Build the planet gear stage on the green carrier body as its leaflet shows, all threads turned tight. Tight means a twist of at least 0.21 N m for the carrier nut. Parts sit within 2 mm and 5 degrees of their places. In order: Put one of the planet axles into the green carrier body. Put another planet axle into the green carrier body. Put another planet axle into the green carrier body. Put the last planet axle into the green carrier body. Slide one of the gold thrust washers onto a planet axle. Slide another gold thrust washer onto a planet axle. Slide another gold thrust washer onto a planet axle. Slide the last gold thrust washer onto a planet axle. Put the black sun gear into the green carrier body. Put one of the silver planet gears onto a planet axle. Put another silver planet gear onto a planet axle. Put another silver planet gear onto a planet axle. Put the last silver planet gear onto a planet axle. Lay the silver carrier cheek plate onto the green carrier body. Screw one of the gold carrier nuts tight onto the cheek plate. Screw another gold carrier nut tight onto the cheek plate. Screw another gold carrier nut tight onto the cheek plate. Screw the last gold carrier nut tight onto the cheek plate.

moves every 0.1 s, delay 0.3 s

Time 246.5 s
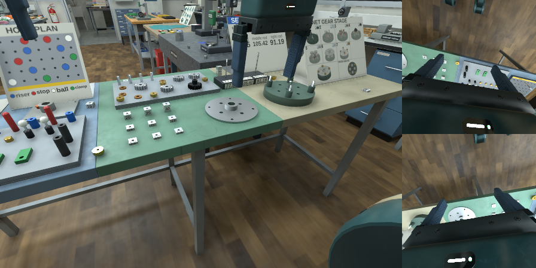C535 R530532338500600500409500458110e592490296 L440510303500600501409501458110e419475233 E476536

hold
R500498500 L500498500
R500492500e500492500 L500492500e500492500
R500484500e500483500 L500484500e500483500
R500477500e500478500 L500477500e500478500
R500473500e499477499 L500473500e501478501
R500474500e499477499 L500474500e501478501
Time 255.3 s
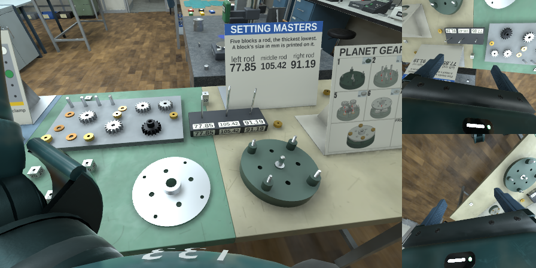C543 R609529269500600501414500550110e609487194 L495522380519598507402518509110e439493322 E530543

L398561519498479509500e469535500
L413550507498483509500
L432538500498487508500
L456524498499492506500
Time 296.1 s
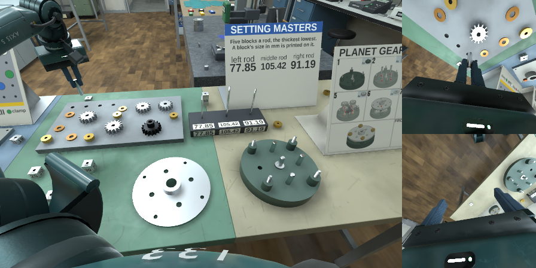C543 R609530269500600500414500550110e609487194 L404578389485597520422501437010e391538307 E530543

L558501473
L559501473
L558501473
L558501473e518484519
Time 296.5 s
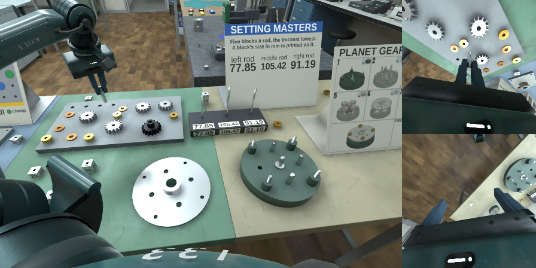C543 R609530269500600500414500550110e609487194 L428578378485597520422501437010e391538307 E530543

L558502473500500500500e522479521
L558501473e526480523
L557501473e532482525
L557501474e537480525
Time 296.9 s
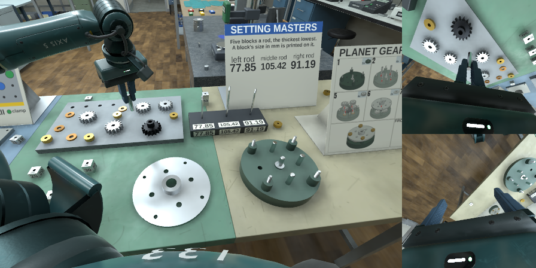C543 R609530269500600500414500550110e609487194 L452578367485597520422501437010e397533314 E530543

L558500474
L558500473
L557501473
L557500474e553483516
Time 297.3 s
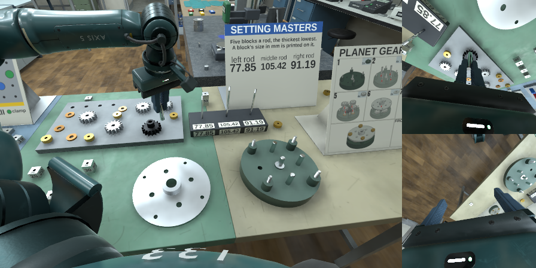C543 R609530269500600500414500550110e609487194 L477578356485597520422501437010e410525324 E530543

L557500475
L557500475
L557500474
L557500474
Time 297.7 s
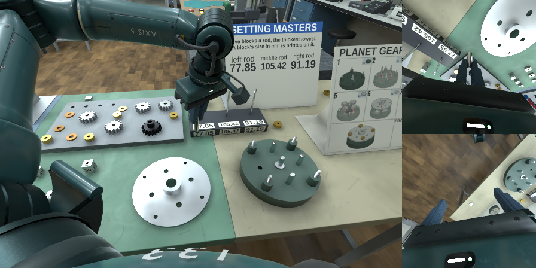C543 R609530269500600500414500550110e609487194 L501578344484597520422500437010e432517333 E530543

L556501475e559495495
L552505477
L538515483
L523526489
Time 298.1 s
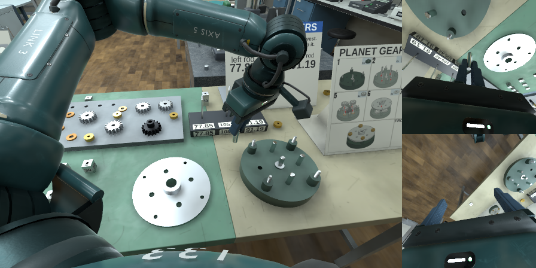C543 R609530269500600500414500550110e609487194 L525578333484597519422500437010e457514335 E530543

L510530496
L503528499
L500517500
L499506501
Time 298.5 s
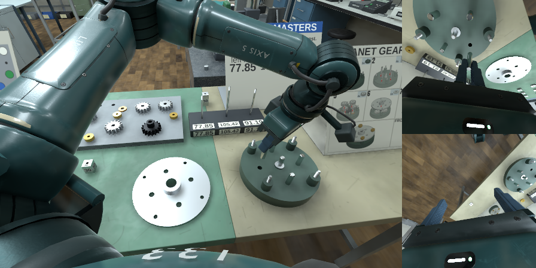C543 R609530269500600500414500550110e609487194 L540586326485597519422500437010e476516333 E530543

hold
L500500500501500500500
hold
hold
